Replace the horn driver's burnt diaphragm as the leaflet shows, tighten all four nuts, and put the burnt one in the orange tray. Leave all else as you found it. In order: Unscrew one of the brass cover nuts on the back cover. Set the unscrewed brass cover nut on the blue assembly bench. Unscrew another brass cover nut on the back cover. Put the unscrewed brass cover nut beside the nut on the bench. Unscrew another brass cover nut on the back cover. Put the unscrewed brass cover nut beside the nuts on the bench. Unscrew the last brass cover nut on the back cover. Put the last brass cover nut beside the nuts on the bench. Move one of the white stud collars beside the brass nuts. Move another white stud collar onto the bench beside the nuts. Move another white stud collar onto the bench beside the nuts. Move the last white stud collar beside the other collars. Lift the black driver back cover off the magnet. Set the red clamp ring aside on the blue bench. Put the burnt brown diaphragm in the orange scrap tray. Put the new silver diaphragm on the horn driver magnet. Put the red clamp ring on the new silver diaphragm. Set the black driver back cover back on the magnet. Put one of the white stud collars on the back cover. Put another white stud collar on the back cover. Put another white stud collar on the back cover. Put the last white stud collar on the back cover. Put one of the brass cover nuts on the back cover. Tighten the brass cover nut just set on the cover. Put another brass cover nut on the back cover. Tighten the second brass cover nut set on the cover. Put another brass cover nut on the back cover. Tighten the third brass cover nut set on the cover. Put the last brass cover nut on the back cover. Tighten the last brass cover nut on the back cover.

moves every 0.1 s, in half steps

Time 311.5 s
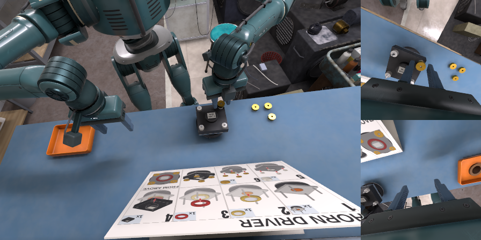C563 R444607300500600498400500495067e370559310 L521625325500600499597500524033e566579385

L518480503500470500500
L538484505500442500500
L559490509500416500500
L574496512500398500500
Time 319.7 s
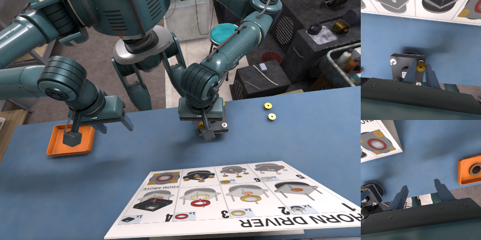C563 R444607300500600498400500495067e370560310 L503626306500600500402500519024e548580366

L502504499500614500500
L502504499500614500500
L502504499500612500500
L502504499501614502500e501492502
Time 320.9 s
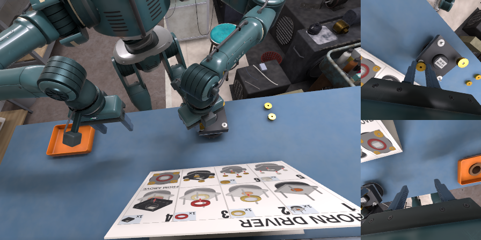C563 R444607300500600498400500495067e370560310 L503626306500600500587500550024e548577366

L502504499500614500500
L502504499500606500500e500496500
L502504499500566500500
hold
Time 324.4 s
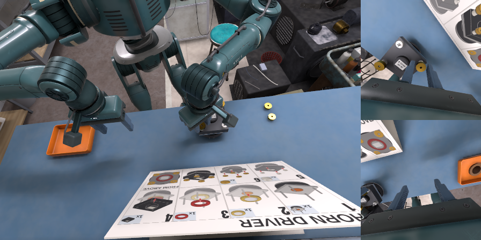C563 R444607300500600498400500495067e370560310 L504626306500600499419499441031e547583366

L498500501500382500500
L500500500500382500500
L500500500500384500500e497506500
L500500500500392500500
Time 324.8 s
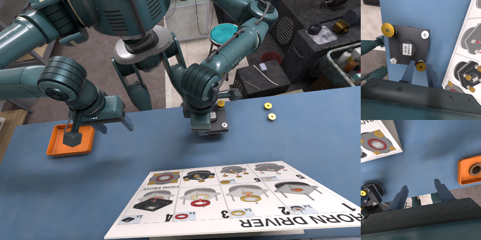C563 R445607300500600498400500495067e370559310 L503626306500600500505500400031e547586366

L500500500500420500500
L500500500500450500484
L500500500500478500500
hold
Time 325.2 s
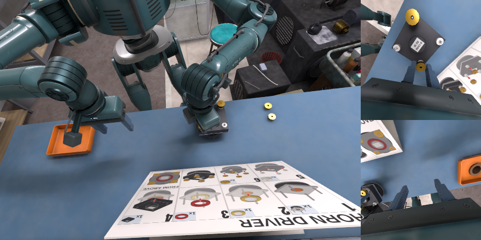C563 R445607300500600498400500495067e370559310 L504626306500600500545500411024e546587366

hold
L500500500500518500500
L500500500500562500500
L500500500500598500500
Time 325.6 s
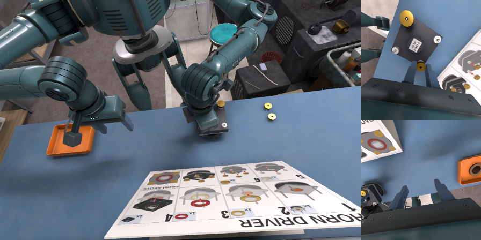C563 R445607300500600498400500495067e370559310 L504626306500600500535500406024e546586366

L500500500500610500500e504484499
L500500500500614500500
L500500500500614500500
L500500500500612500500
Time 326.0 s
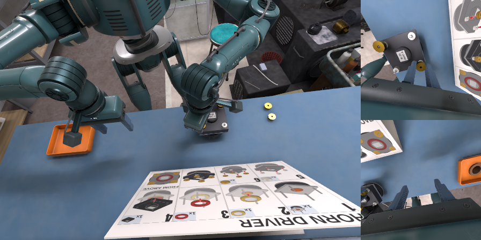C563 R444607300500600498400500495067e370559310 L504626306500600500446500416024e547584366

L500500500500612500500
L500500500500614500500e502488499
L500500500501614502500
L500500500501612502500
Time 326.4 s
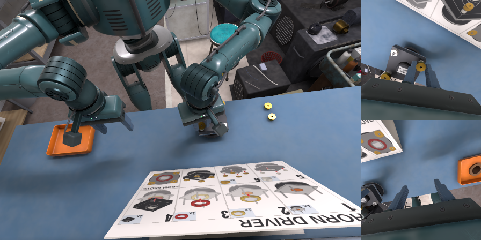C563 R444607300500600498400500495067e370559310 L503626306500600499403500474024e547582366

L500500500500614500500
L500500500500612500500e503488500
L500500500500612500500
L500500500500614500500
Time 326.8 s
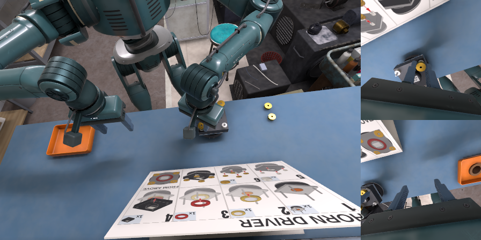C563 R444607300500600498400500495067e370559310 L503626306500600500423500563024e548580366

L500500500501614502500
L500500500501612502500
L500500500501612502500e504488502
L500500500500614500500
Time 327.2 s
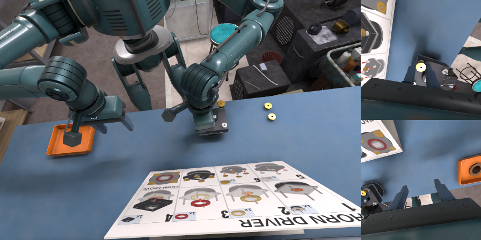C563 R444607300500600498400500495067e370560310 L503626306500600500496500600024e548579366

L500500500500614500500
L500500500500612500500
L500500500500614500500
L500500500500614500500e499494498
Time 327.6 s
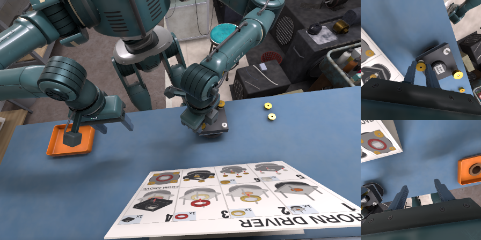C563 R444607300500600498400500495067e370560310 L503626306500600499564501577024e548578366

L500500500500614500500
L500500500501614502500
L500500500501612502500e500494500
L500500500500596500500
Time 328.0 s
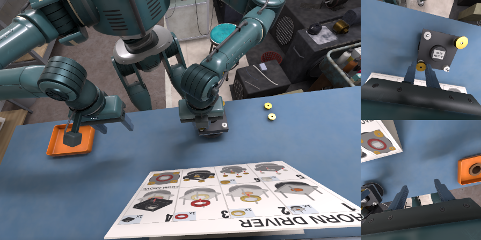C563 R444607300500600498400500495067e370559310 L503626306500600500600500492024e548577366

L500500500500554500500
hold
hold
L500500500500500500510
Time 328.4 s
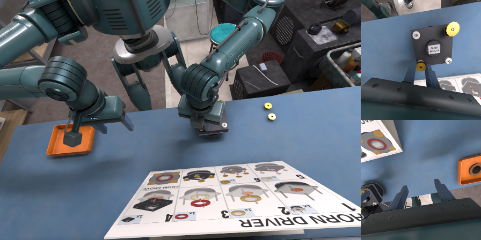C563 R445607300500600498400500495067e370559310 L503626306500600500595500469024e548577366

L500500500500500500507
L500500500500496500500
L500500500500460500500
L500500500500412500500
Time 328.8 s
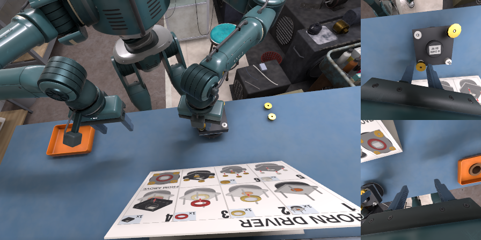C563 R444607300500600498400500495067e370559310 L503626306500600500598500480031e548577366

L500500500500388500500e499502498
L500500500500382500500
L502500499500380500500
L500502500500382500500e499504498
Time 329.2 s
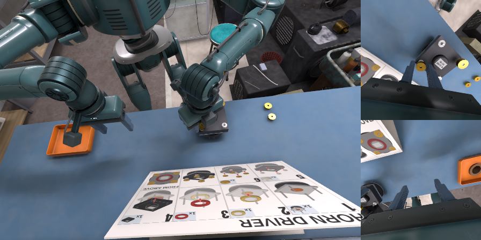C563 R444607300500600498400500495067e370559310 L503626306499600500585501552031e548578366

L500500500499382498500
L500498500500382497500
L500500500500380500500e499500498
L500502500500382500500
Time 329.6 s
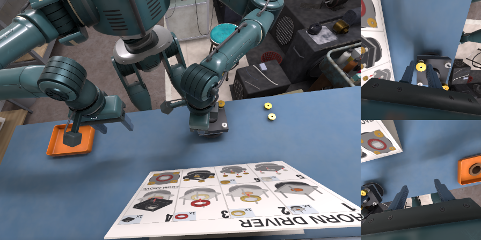C563 R444607300500600498400500495067e370559310 L503626306500600499503501600031e548579366

L500500500500380500500
L500500500500380500500
L500500500500382500500
L500500500500382500500e500502500
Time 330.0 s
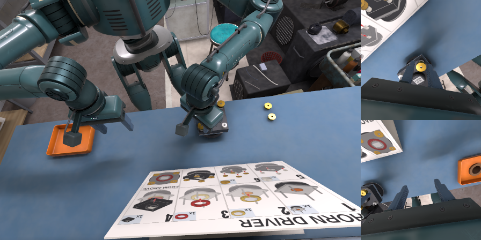C563 R444607300500600498400500495067e370559310 L504626306500600499424500565031e548581366

L500500500500380500500
L500500500500380500500
L498500501500382500500
L500500500500382500500
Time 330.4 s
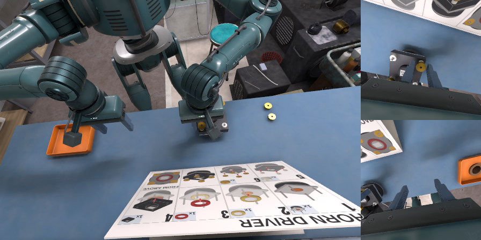C563 R444607300500600498400500495067e370559310 L504626306500600500402500482031e548582366

L500500500500382500500e497506500
L500500500500380500500
L500500500500382500500
L500502500500382500500e499506498
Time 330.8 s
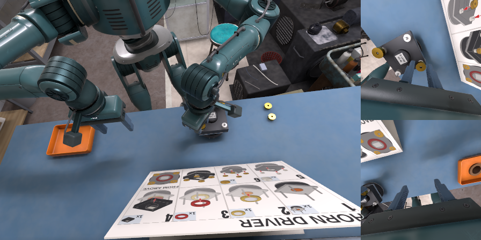C563 R445607300500600498400500495067e370559310 L504626306500600500452500412031e547584366

L500500500500380500500
L500498500500382500500
L500500500500406500500
L500500500500436500484
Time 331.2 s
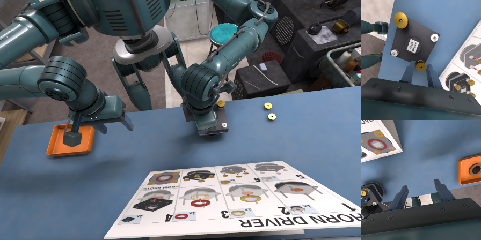C563 R444607300500600498400500495067e370559310 L503626306499600500525500403031e546586366

L500500500500466500500
L500500500500488500500
hold
L500502500500502500500
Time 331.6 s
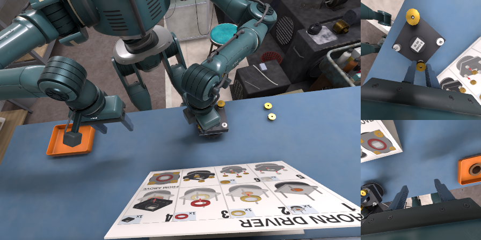C563 R444607300500600498400500495067e370559310 L504626306499600500545500411024e546587366

L500502500500538500500
L500502500500584500500e503488500
L500502500500608500500
L500502500500612500500
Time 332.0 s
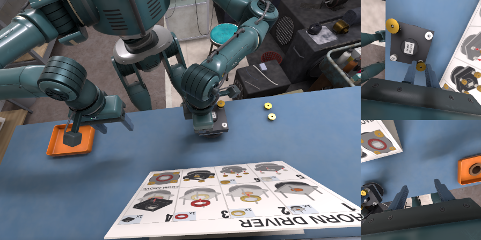C563 R445607300500600498400500495067e370559310 L504626306500600500506500400024e547585366

L500502500500612500500
L500502500500614500500
L500502500500614500500e507484502
L500502500500612500500
